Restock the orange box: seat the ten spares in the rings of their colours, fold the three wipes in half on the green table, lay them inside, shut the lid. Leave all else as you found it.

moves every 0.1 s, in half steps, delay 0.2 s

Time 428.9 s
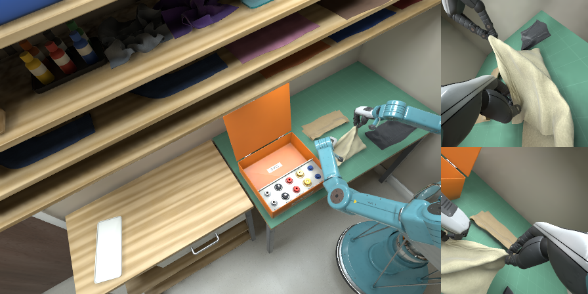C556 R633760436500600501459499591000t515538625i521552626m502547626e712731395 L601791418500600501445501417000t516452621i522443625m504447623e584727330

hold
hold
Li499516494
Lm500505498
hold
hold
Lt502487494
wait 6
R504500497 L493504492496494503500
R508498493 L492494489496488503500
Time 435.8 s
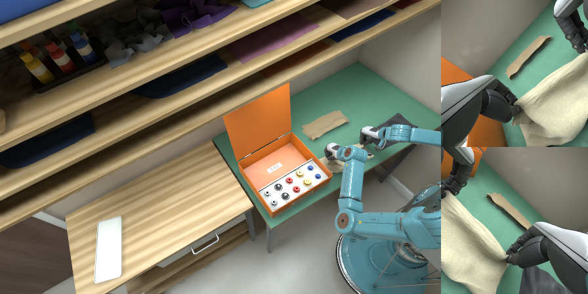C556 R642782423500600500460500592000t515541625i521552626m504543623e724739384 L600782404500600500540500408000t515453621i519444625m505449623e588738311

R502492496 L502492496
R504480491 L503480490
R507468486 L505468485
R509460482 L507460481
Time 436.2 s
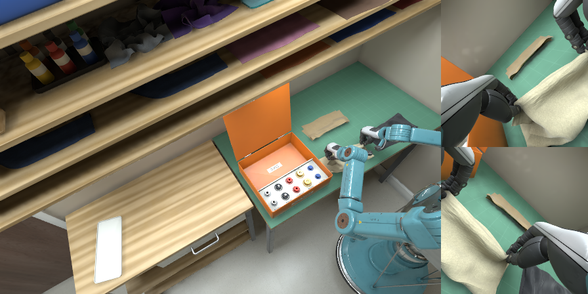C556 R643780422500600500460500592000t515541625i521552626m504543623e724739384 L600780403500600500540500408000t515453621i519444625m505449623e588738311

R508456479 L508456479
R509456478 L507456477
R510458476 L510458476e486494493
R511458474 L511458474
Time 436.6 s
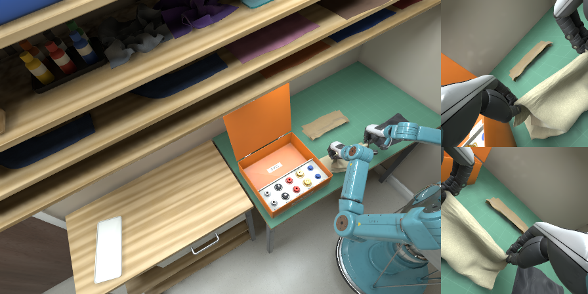C556 R644772418500600500460500592000t515541625i521552626m504543623e725739384 L602772400500600500540500408000t515453621i519444625m505449623e587738309

R511460472 L511460472
R512460470 L512462470
R513462469e498498504 L512462470
R513464469 L511464468
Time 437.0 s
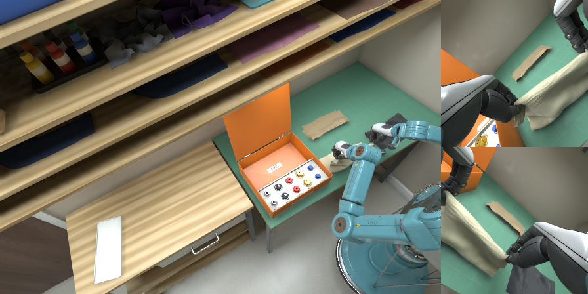C556 R647763412500600500460500592000t515541625i521552626m504543623e726740384 L604763393500600500540500408000t515453621i519444625m505449623e584737307

R511470472 L511470470
R511476474 L509476473
R508484479 L508484479
R505488485 L507490486
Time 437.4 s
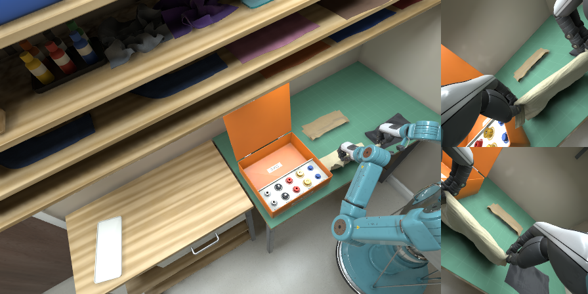C556 R649757406500600500460500592000t515541625i521552626m504543623e725739384 L606757387500600500540500408000t515453621i519444625m505449623e584737306

L504494493
hold
R500500500
hold
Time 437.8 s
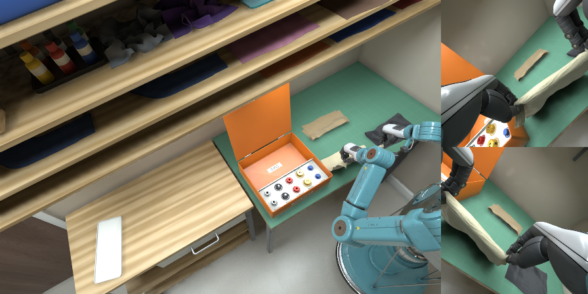C556 R650755404500600500460500592000t515541625i521552626m504543623e725740383 L607755385500600500540500408000t515453621i519444625m505449623e584738305

hold
R502506496 L502506496
R504514491 L502514492
R505524489 L503524488
R503532490 L504532491
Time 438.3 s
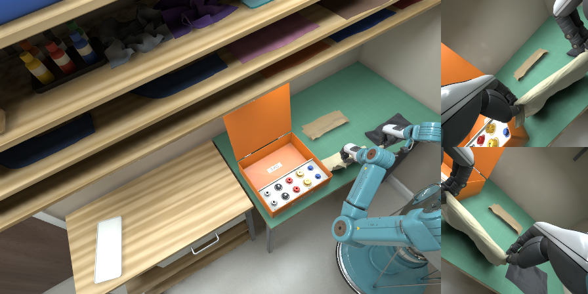C556 R650756403500600500460500592000t515541625i521552626m504543623e726740383 L608756384500600500540500408000t515453621i519444625m505449623e584738304

R502536496 L502536496
R499536502 L498534504
R496532513 L493530514
R491526522 L489524523
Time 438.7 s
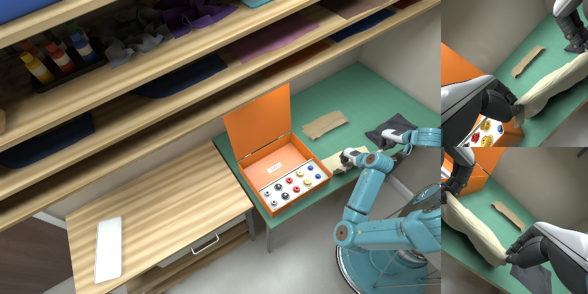C556 R650763402500600500460500592000t515541625i521552626m504542623e729741380 L608763383500600500540500408000t515453621i519444625m505449623e585739300

R489518530 L487516531
R488512534 L486512533
R486508533500500500500e491492518 L488510534
R487510531e491492518 L489512532
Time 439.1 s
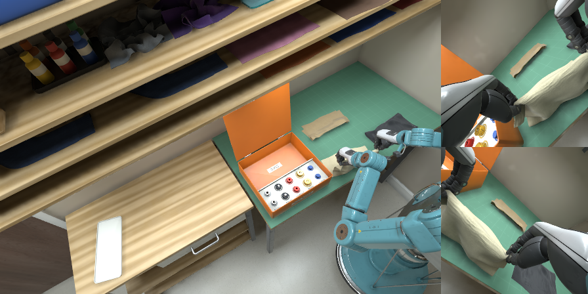C556 R648767407500600500460500592000t515541625i521552626m504542623e728741381 L606767389500600499540500408000t515453621i519444625m505449623e585739303

R489516532 L487516531
R489520530 L488518530
R489522528 L489520528
R489522528 L489524526
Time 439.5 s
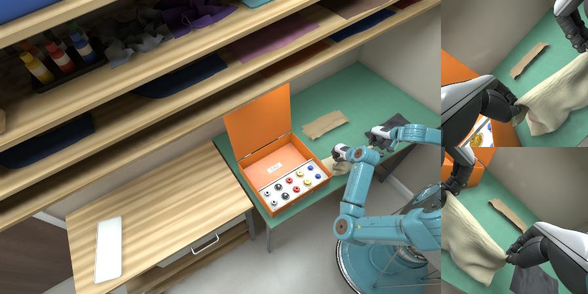C556 R646770414500600500460501592000t515541625i521552626m504542623e726740384 L603770396500600499540500408000t515453621i519444625m505449623e586738307

R489524526 L490526524
R492526525 L490526524
R493530523 L491528522
R492530521 L490530520
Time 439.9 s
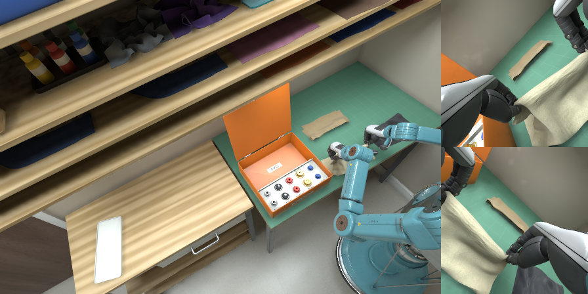C556 R643775420500600500460500592000t515541625i521552626m504542623e725739385 L601775401500600499540500408000t515453621i519444625m505449623e587738310

R492530521 L490530520e499496511
R493530519 L491530518
R495528515 L494526517
R497524512 L497524512
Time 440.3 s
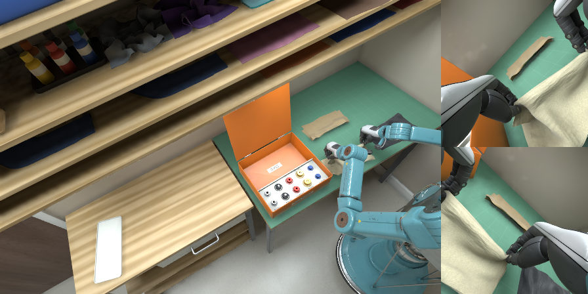C556 R642782424500600500460501592000t515541625i521552626m504542623e723739385 L599782405500600499540500408000t515453621i519444625m505449623e588738313

R497518510 L496518507
R496514507 L497514505
L498508504
hold
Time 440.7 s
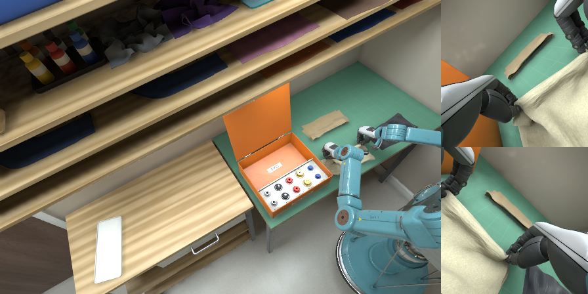C556 R641786426500600500460500592000t515541625i521552626m504542623e722739385 L598786407500600500540500408000t515453621i519444625m505449623e589738314

hold
R504490497502500501500 L502490496
R506478496 L505476494503500499500
R509464495504498502500 L508462493504500500500
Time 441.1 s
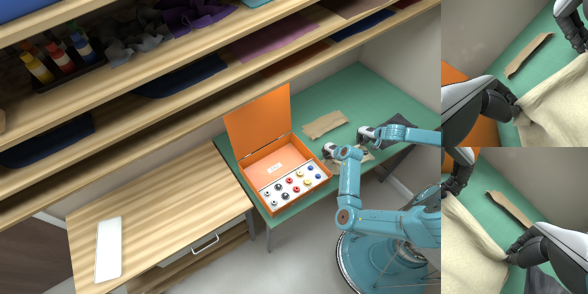C556 R641785426500600500460500592000t515541625i521552626m504542623e722739385 L598786407500600500540500408000t515453621i519444625m505449623e589738314

R510454494505498503500e517494511 L509454491505498503500
R510448494505498503500 L509448491505498503500
R506448496505498503500 L508446493505498503500
R504448497507498504500 L504446495507498504500
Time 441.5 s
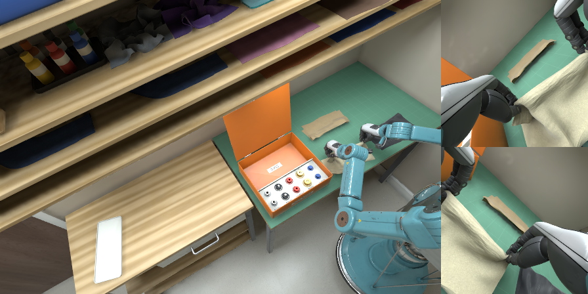C556 R642778425498600503459497591000t515541625i521552626m504542623e725739386 L600778406499600503540503408000t515453621i519444625m505449623e588738313

R503448499508498502500 L502446496507496504500
R502446501510498503500 L501446498508496502500
R499448502509498504500 L500444500509498504500
R499448502509498504500 L500446500509498504500e490492506
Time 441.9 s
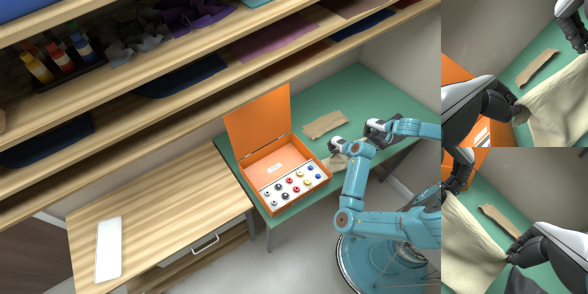C556 R643765425496599509458490590000t515541625i521552626m504542623e726737388 L601765405497600509542510410000t515453621i519444625m505449623e587737312

R498448504509496504500 L500446500509498504500
R497448505511496505500 L500448500509496504500
R496450507511498505500e498488517 L500446500511496505500
R496448507511498505500 L499446502511496505500
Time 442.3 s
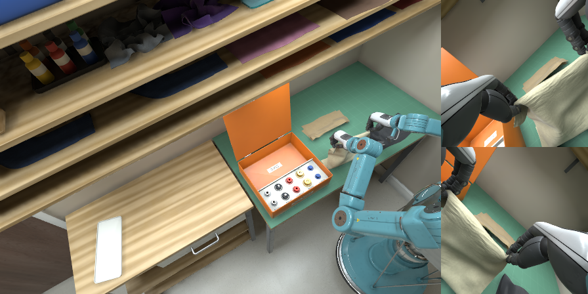C556 R643754426492598516456482588000t514541625i521552626m504542623e726736390 L601754405493599516543517411000t515453621i519444625m505449623e586736314

R496448509511496505500 L498446504511498505500
R494450513509496504500 L496448507509498504500
R492452516509498504500 L495448511509498504500
R488456521511498505500 L491450513511496505500
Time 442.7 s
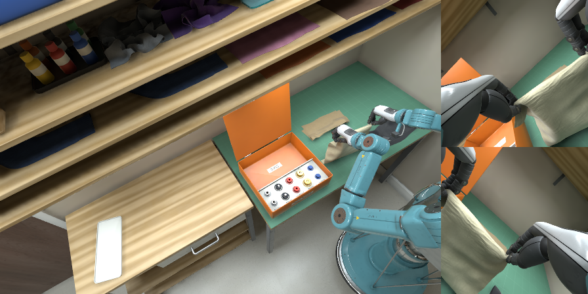C556 R641743428488596523455474586000t514541625i521552626m504542623e726733394 L600742406489597523544525414000t515453621i519444625m505450623e585735317

R485460526513496506500 L489452519513496506500
R481470533511496505500 L484462528511496505500
R478480540509498504500 L480472537508498506500e491484522
R474488543506498505500 L475482541508498506500e489482522
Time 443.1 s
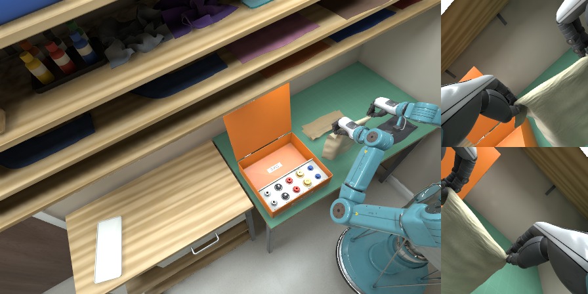C556 R639735432484594530455466583000t514542624i521552626m504542623e724731396 L598733410485594529545533417000t515453621i519444625m505450623e585733320

R476492544506498505500 L474488543507498504500
R479494539 L476492540505498503500
R481496533504500502500 L481496535
R485500526504500502500 L485498526504500502500
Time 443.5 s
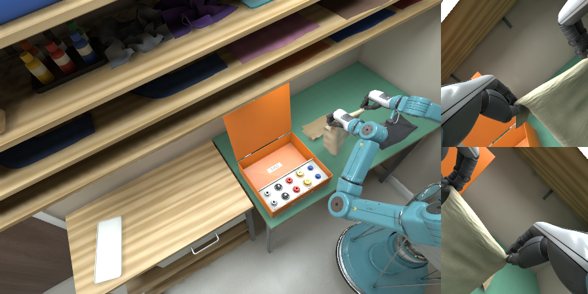C556 R633733442481592534455461580000t514542624i521552626m504542623e721729399 L593729419481592534545538419000t516453621i519444625m505450623e584730325

R490502520e497492510 L489500517
L494500508
hold
R500500500
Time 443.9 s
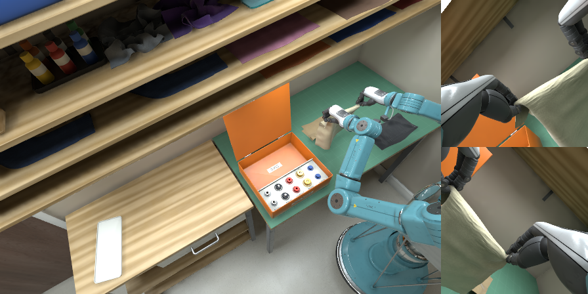C556 R631733447480591535455459580000t514542624i521552626m504542623e719727401 L590729424480592535545540420000t516453621i519444625m505450623e584728328

hold
hold
hold
hold
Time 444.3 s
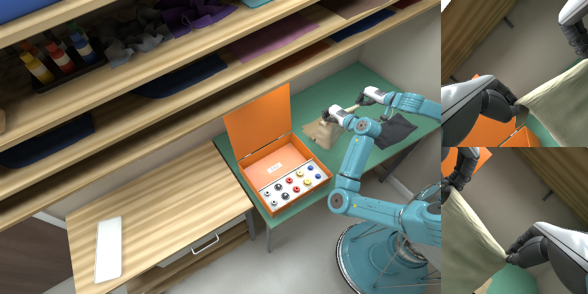C556 R630733447480591535455459580000t514542624i521552626m504542623e719727401 L590729424480592535545540420000t516453621i519444625m505450623e584728328

hold
hold
hold
hold
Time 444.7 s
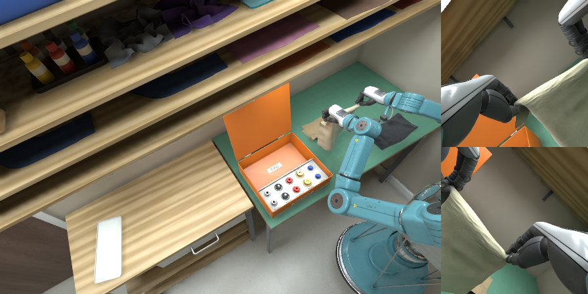C556 R631733447480591535455459580000t514542624i521552626m504542623e719727401 L590729424480592535545540420000t516453621i519444625m505450623e584728328

hold
hold
hold
hold
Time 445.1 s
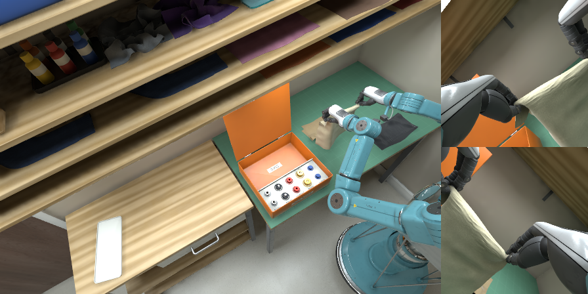C556 R631733447480591535455459580000t514542624i521552626m504542623e719727401 L590729424480592535545540420000t516453621i519444625m505450623e584728328

hold
hold
hold
hold
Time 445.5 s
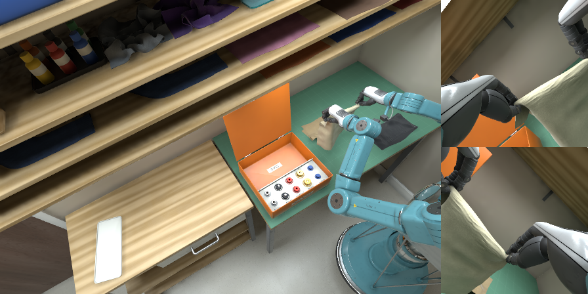C556 R631733447480591535455459580000t514542624i521552626m504542623e719727401 L590729424480592535545540420000t516453621i519444625m505450623e584728328

hold
hold
hold
hold
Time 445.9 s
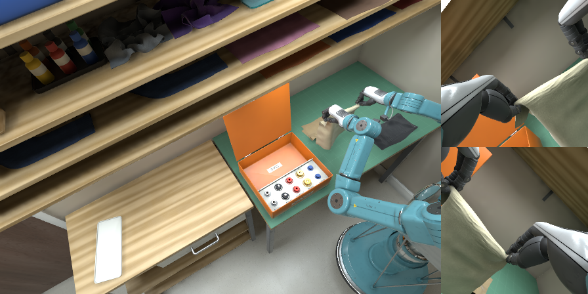C556 R631733447480591535455459580000t514542624i521552626m504542623e719727401 L590729424480592535545540420000t516453621i519444625m505450623e584728328

hold
hold
hold
hold
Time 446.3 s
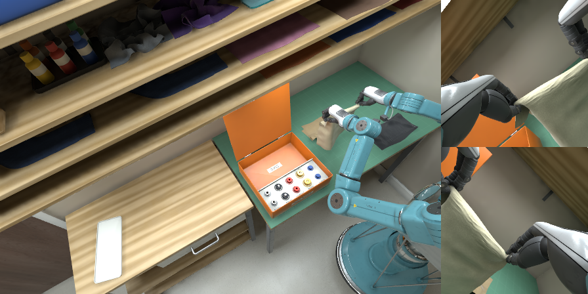C556 R631733447480591535455459580000t514542624i521552626m504542623e719727401 L590729424480592535545540420000t516453621i519444625m505450623e584728328

hold
hold
hold
hold
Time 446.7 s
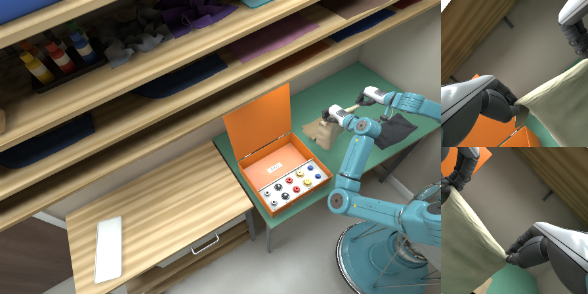C556 R631733447480591535455459580000t514542624i521552626m504542623e719727401 L590729424480592535545540420000t516453621i519444625m505450623e584728328

hold
hold
hold
hold
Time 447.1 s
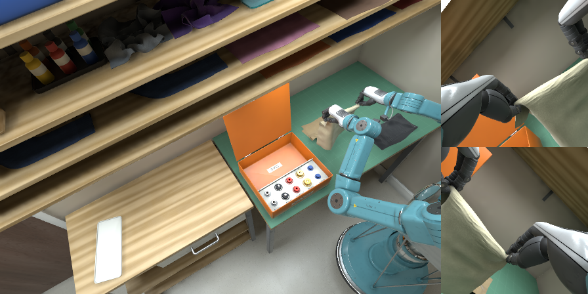C556 R631733447480591535455459580000t514542624i521552626m504542623e719727401 L590729424480592535545540420000t516453621i519444625m505450623e584728328

hold
R496504500 L493500501
R489508499 L487500500
R481512497 L479502498502498501500
R477516497 L475506497
R481522497503498499500 L485514495
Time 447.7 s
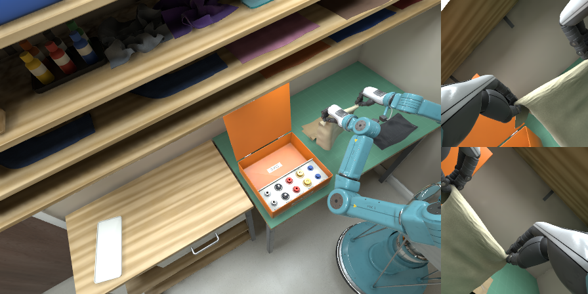C556 R629734447480591535455460580000t514542624i521552626m504542623e717727401 L589729424480591535545540420000t516453621i519444625m505450623e583728327

R486526497 L500522496498500499500
R496530498500500500500 L509526495
R504530495498500499500 L513524495499500497500
R512530495 L517522493
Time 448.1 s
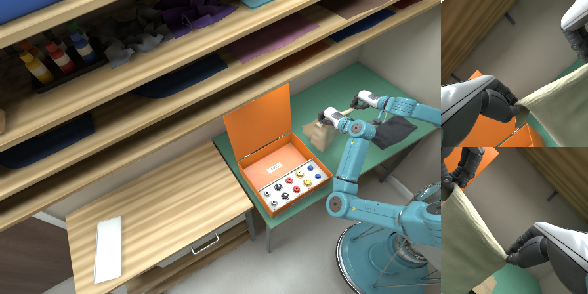C556 R625738446480591536454459579000t514542624i521552626m504542623e715728399 L586732423480591535545541421000t516453621i519444625m505450623e582729325

R514528494498500499500 L522518491498500499500
R518524491 L527512491496500498500
R520520490498500499500 L529508492
R525514490496500498500 L529506492496500498500
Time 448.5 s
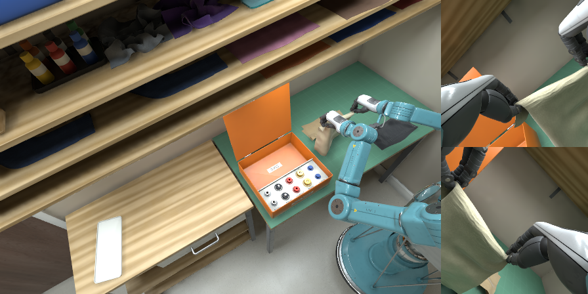C556 R628745445481592535454460580000t514542624i521552626m504542623e719731397 L590737421481592534546539420000t516453621i519444625m505450623e585732323

R529508492496500498500 L527506491
R530508493496500498500 L527504491498500499500e507502504
R530506493 L528504489498500499500
R528504489496500498500 L527504486496500498500
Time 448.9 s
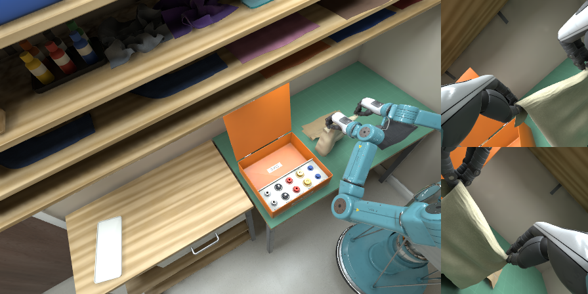C556 R632747443481593533454462580000t514542624i521552626m504542623e723732396 L596738420482593532546537419000t516453621i519444625m505450623e587733324

R529506487 L524506483
R526506484496500498500e528498498 L520506481496500498500
R525508481496500498500 L518508478495500497500
R521508479495500496500 L516508477495500497500
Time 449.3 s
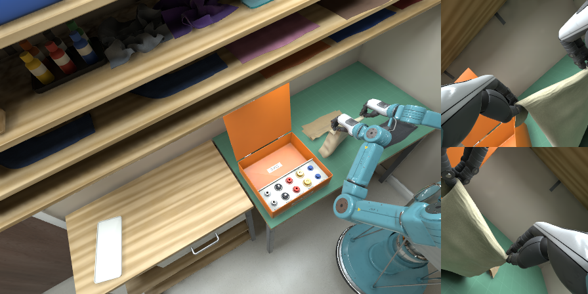C556 R638748441482593531454464581000t514542624i521552626m504542623e728733395 L601739417483594531546535419000t516453621i519444625m505450623e589734324

R520508478495500496500 L516508477495500497500
R517508475495500497500 L513506478495500497500
R517510475495500497500 L514508476495500496500
R516510477495500497500 L513510478495500496500
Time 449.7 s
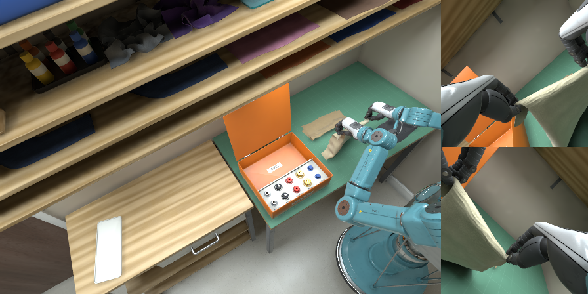C556 R644750436484595528453468582000t514542624i521552626m504542623e733733393 L605741411485595527547531417000t516453621i519444625m505450623e591736321

R516512477495500496500 L511514477493498496500
R515514478494500495500 L511516478491498496500
R513516478491500496500 L510518480491500496500
R512520479491500496500 L509518482493500496500
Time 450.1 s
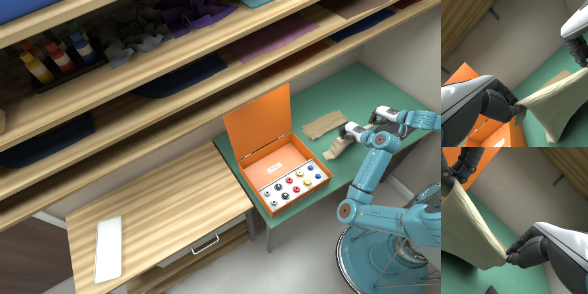C556 R647752430486596524452472583000t514542624i521552626m504542623e736734391 L608744406487597523548526416000t516453621i519444625m505450623e592737319

R510522480491500496500 L507520481493500496500
R509522482492500494500 L509522482494500495500
R509522482494500495500 L508522484494500495500
R509524482493500496500 L508522484493500496500e497504492
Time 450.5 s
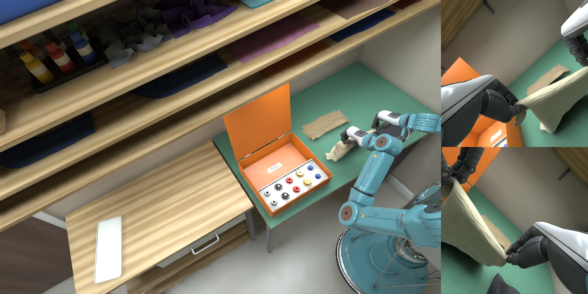C556 R649756426490598518451479585000t514542624i521552626m504542623e737735390 L610748402490598517549520415000t516453621i519444625m505450623e593739316

R509524482493500496500 L506522483493500496500
R508524484491500496500e508500497 L506522483493500496500
R508526484493500496500e508500497 L508524484493500496500
R510526485494500495500 L508524484493500496500
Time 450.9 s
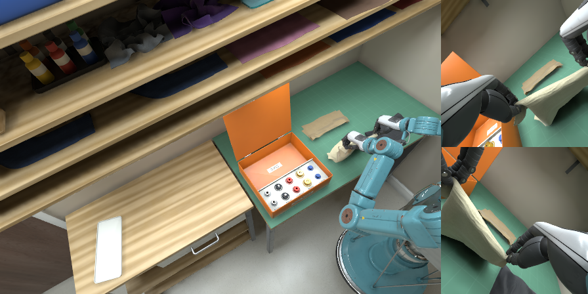C556 R651761422493599513451485586000t514542624i521552626m504542623e738736388 L612753399493599513549514414000t516453621i519444625m505450623e593740314

R510528485494500495500 L507524486494500495500
R510526485493500496500 L507522486494500495500
R507526486493500496500 L507524486495500497500
R508522488495500497500 L506522487495500497500
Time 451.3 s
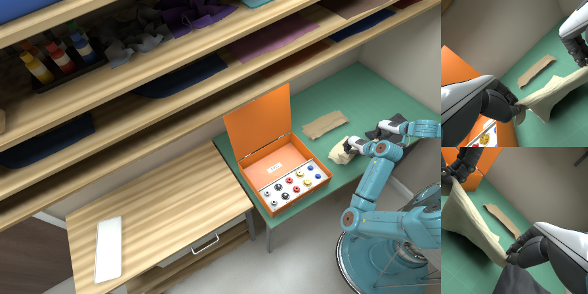C556 R653767418496600508450491586000t514542624i521552626m504542623e739737386 L614758395496600508549509414000t516453621i519444625m505450623e594741312

R505520489495500497500 L505518489
R504516493 L504514493496500498500
R503512495 L503510495
R504506497498500499500
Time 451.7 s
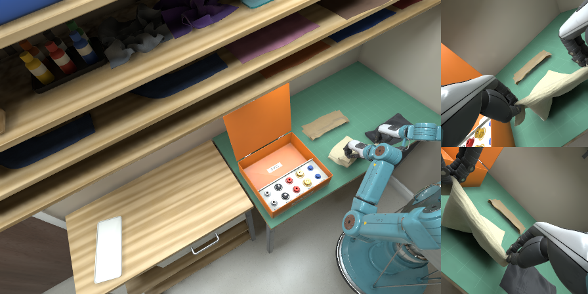C556 R654771415498600504450496587000t514542624i521552626m504542623e740738385 L615762393498600504549505413000t516453621i519444625m505450623e595742309

hold
hold
hold
R501500498 L502500492498498499500
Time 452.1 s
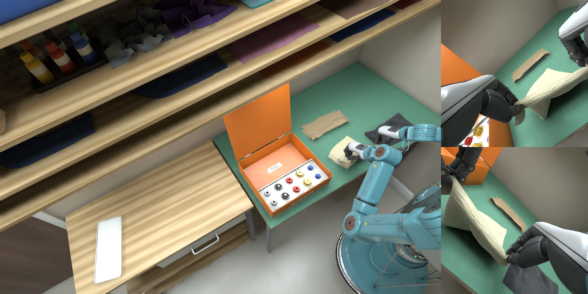C556 R655772415498600503450497587000t514542624i521552626m504542623e740738385 L616763392498600504549504413000t516453621i519444625m505450623e595742309

R503500495501498498500 L507500486
R507502490499496497500 L511502477497496496500
R508502488496496498500 L516504472497496496500
R509504487496498498500 L518506469496496498500
R509504487497496496500 L518506469496496498500
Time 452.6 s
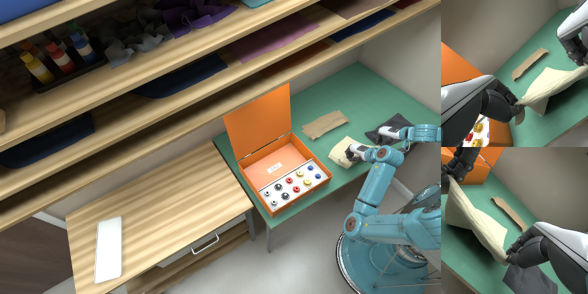C556 R656773413499600502449497586000t514542624i521552626m504542623e741738384 L617763389499600502551502414000t516453621i519444625m505450623e597743307

R508506488499494497500 L518510469496494498500
R506508487498494499500 L519512471498494499500
R503510488500494500500 L518516473500494500500
R503512490500494500500 L518518473500494500500e504504478
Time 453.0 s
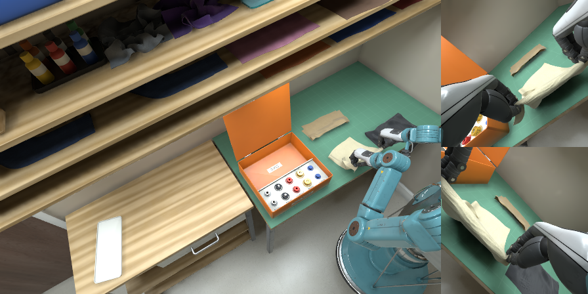C556 R657774411500600501446500584000t514542624i521552626m504542623e743737384 L621765382500600500554500416000t516453621i519444625m505450623e599745303

R504512491500494500500 L517522475500494500500
R504514491500494500500 L516524477500494500500
R504514493500494500500 L516526477
R503514495500496500500 L515526478500496500500
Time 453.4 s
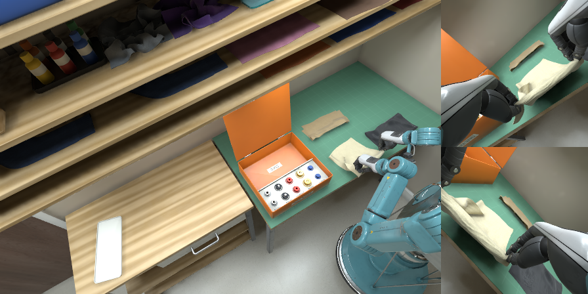C556 R658776408500600500443500582000t514542624i521552626m504542623e745737383 L625769377500600500558500418000t516453621i519444625m505450623e601746298

R501514494 L514528480500496500500
R503516495500498500500 L513528482500496500500
R503514495500496500500 L512526484
R502512496 L510522489500498500500
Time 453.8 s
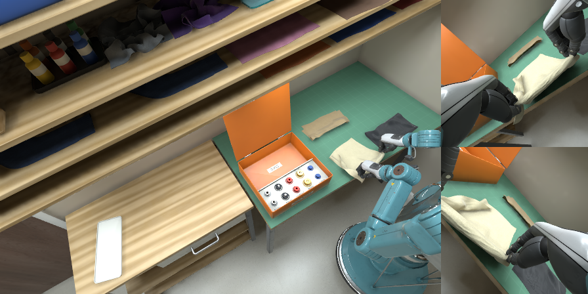C556 R659779407500600501441500580000t514542624i521552626m504542623e746737382 L628774373500600500560500420000t516453621i519444625m505450623e603746295

R501508498 L506518492
R501506498 L503512495
L502506496
R500502500
